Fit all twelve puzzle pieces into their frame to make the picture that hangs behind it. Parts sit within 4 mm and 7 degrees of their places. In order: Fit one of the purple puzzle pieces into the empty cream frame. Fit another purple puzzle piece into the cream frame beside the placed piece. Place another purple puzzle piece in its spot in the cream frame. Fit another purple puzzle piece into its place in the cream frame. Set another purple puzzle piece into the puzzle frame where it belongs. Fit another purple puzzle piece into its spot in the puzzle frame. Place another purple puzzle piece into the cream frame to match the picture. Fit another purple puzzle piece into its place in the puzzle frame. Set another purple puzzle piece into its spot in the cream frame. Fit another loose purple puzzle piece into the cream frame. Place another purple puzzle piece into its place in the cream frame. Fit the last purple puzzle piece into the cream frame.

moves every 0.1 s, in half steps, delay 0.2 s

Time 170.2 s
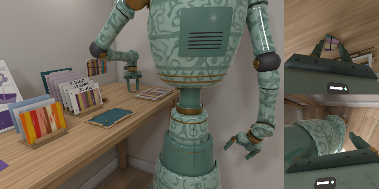C516 R618644467468587538591539486110e626525445 L484581560500600500593500536050e445510500

hold
hold
L500496500500500500494
L500478500
L500458500503502501500
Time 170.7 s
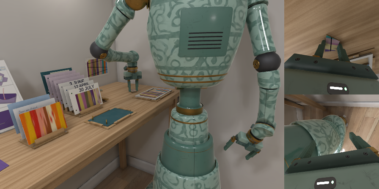C516 R618644467468587538591539486110e626525445 L484582560500600500593500536039e445511500

L506456498509508501500
L517464494518518502500
L540476488527540505500
L562486482529562509500
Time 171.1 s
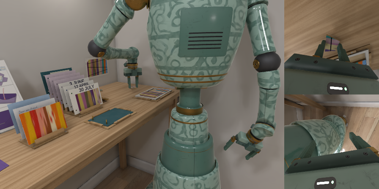C516 R618644467468587538591539486110e626525445 L485575560500600504594499534039e443508500

L579494478518578509500
L587500477505586509500
L579508478489580510500
L571514479474572511500
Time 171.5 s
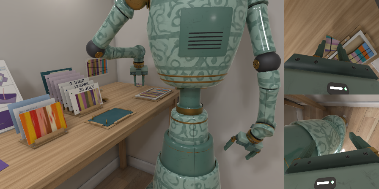C516 R618644467468587539591539486110e626525445 L497572556501598521600501491039e443509497

L548514487471548508500
L527512493475528507500
L511506496486512503500
L504502499
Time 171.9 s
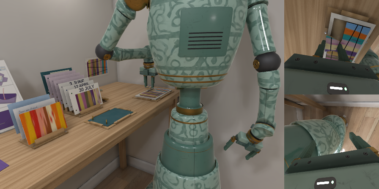C516 R618644467468587538591539486110e626525445 L512575552501600504581502442039e454513508

hold
hold
hold
hold
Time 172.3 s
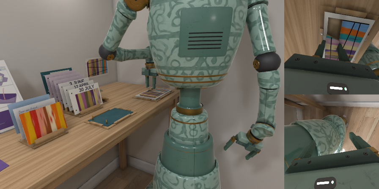C516 R618644467468587538591539486110e626525445 L513575552500600500579500439039e454514509

hold
L497510499
L497520499
L501516497
L503506497500498500500
L501502497
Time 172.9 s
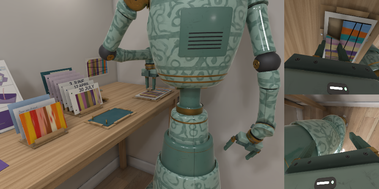C516 R618644467468587538591539486110e626525445 L513578552500600500579500439039e455514508

L501504497
L499504496
L498502494
L498500494
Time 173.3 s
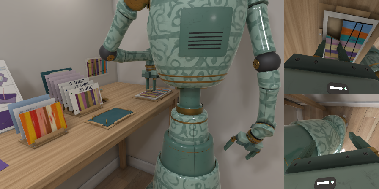C516 R618644467468587538591539486110e626525445 L513579551500600500580500440039e455515508

hold
L499500496498500501500
hold
hold
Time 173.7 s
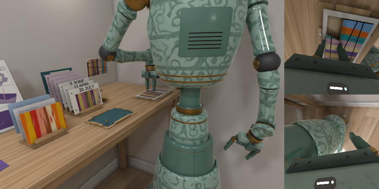C516 R618644467468587538591539486110e626525445 L513579551500600501580500439039e455515507

L500500500500500500500
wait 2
L499498498
L499498498500500500510
L499500498500500500509
hold
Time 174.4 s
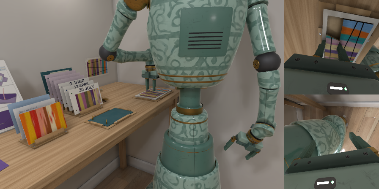C516 R618644467468587538591539486110e626525445 L513579551500600501580500439041e455515507

hold
L500492500
L498474501
L490462501506496498508
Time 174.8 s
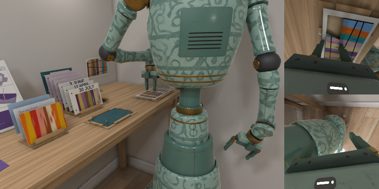C516 R618644467468587538591539486110e626525445 L513579550500600501580500439048e455514507

L472464506516490497500
L446476511527480497500
L414484520537468496500
L387492527542458498500
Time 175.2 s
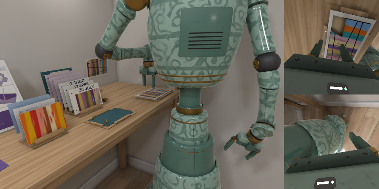C516 R618644467468587538591539486110e626525445 L507572552502599512584505446056e447511503

L375496531539454501500
L372498533530452502500
L369500532522452501500
L369500532510452499500
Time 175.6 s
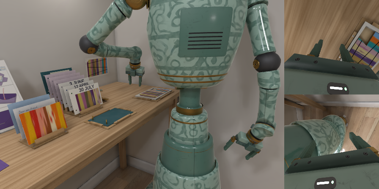C516 R618644467468587539591539486110e626525445 L484571557495593536596515476056e436503492

L369500532498452494500
L367502532488452489500
L367504532479452484500
L373510530473454478500
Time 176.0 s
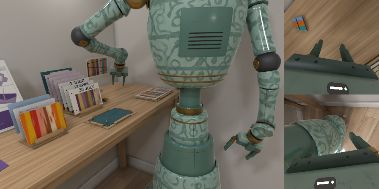C516 R618644467468587539591539486110e626525445 L452571565484593533598511516056e427492489

L385518528468456475500
L404524523468464475500
L440524515476476479500
L470518506483488487500
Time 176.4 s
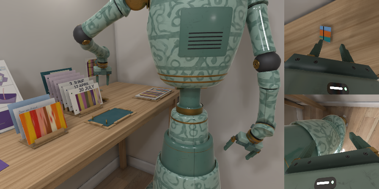C516 R618644467468587538591539486110e626525445 L427574572494599508589501545056e430493499

L489510500
L497502499498500501500
hold
hold
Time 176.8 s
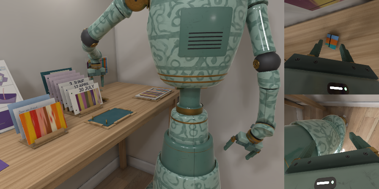C516 R618644467468587538591539486110e626525445 L423577573500600501587499550056e434495505

hold
L500510500500498500494
L500520500
L500522500
L500520500
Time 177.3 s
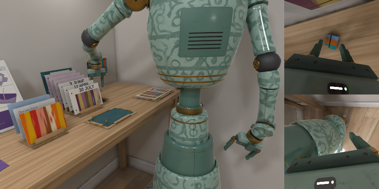C516 R618644467468587539591539486110e626525445 L423578573500600501586499551056e435496506

hold
L500504500500500500485
hold
hold
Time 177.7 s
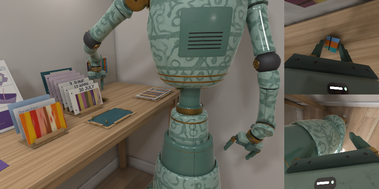C516 R618644467468587538591539486110e626525445 L423582573500600501586499551039e437498507

hold
L500496500500500500495
L500474500
L502452499501500502500
L510448499506502506500
L525454498515508512500
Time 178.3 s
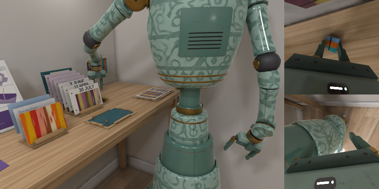C516 R618644467468587538591539486110e626525445 L423580573500600501586499551039e436497506

L557468493523518517500
L590478489531528521500
L614488487533536522500
L627494487531540521500
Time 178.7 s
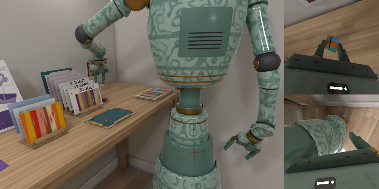C516 R618644467468587539591539486110e626525445 L429570572491599512589503545039e429491498

L631498487524540515500
L629498488515540507500
L627500487508540504500
L627500487501540502500
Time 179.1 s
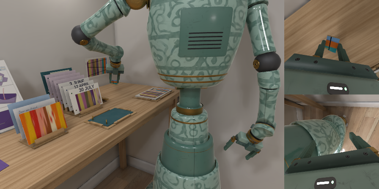C516 R618644467468587539591539486110e626525445 L458569569484591538598510516039e430496491

L627500487494540500500
L628500489487540498500
L627504487474540499500e557540560
L624508486464540500500
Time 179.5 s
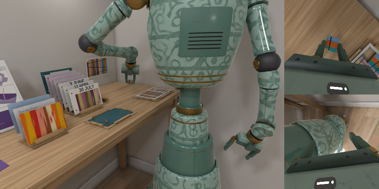C516 R618644467468587538591539486110e626525445 L486569566495592540598511486039e439506495

L615518489460536501500
L602524489460532506500
L571524492466522506500
L540520494476512504500
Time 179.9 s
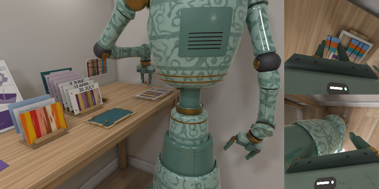C516 R618644467468587538591539486110e626525445 L509571563503598519592505460039e451512508

L514512497488506502500
L502504499496502501500
hold
hold
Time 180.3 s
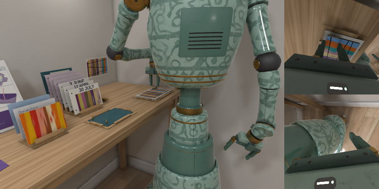C516 R618644467468587538591539486110e626525445 L520575562500600500586500449039e463514517

hold
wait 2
L500510500
L497520499
L498516494
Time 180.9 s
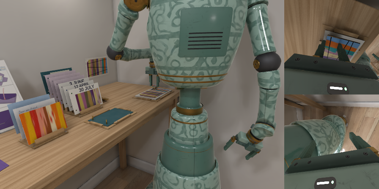C516 R618644467468587539591539486110e626525445 L520576562500600500586500449039e464515517

L501504491
L502502493
L499504498
L499504498
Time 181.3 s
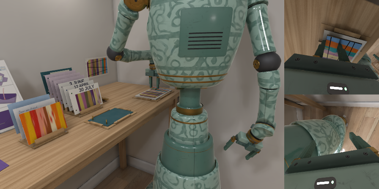C516 R618644467468587539591539486110e626525445 L520578561500600500586500449039e464515516

hold
hold
hold
hold
L500500500500500500510
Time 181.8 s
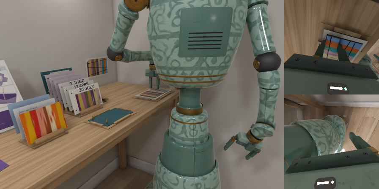C516 R618644467468587538591539486110e626525445 L520579561500600500586500449039e464516515

hold
hold
hold
L500494500
L500484500
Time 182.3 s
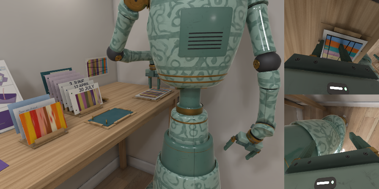C516 R618644467468587538591539486110e626525445 L520579561500600500586500449049e464516515

L499478498506498498531
L499480496513494495500
L499484492524480489500
L498482484534460484500
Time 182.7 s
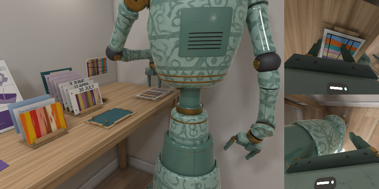C516 R618644467468587538591539486110e626525445 L520576560501600503587501450077e462515515

L498478475536444477500
L496474472530434472500
L496472470521430469500
L496472470510428469500
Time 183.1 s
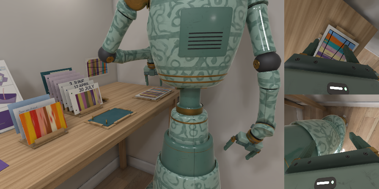C516 R618644467468587539591539486110e626525445 L519571556510595531599494486080e453517499

L494474470500432470500
L497476473497440473500
L497482480497454480500
L498490488497472486500
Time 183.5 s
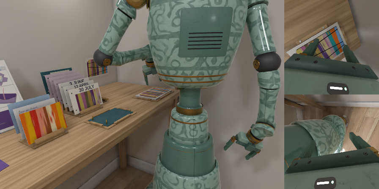C516 R618644467468587539591539486110e626525445 L518566550513591539592474530080e452519488

L500494494500486494500
L499498498499494498500
hold
L500500500
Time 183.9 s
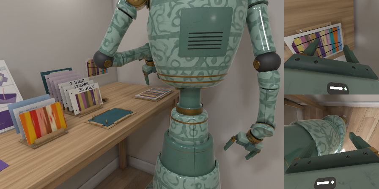C516 R618644467468587539591539486110e626525445 L518563548513591540582467547080e453521481

hold
hold
hold
hold
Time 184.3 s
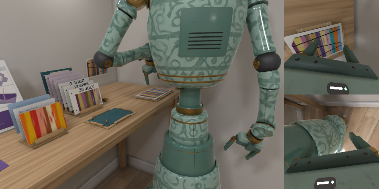C516 R618644467468587538591539486110e626525445 L518563548513591540582467548080e454521481

hold
hold
hold
hold
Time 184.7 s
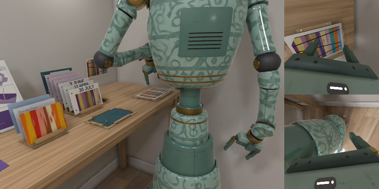C516 R618644467468587539591539486110e626525445 L518563548513591540582467548080e454521481

done
